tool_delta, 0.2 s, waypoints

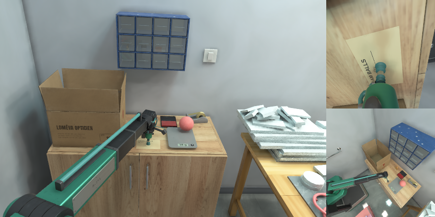R -42 828 1126, 0 100 0, 4 0 -100, 40. Camera 825, 3 46 89, 100 -6 0

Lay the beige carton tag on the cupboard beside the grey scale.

R500501483500500500500
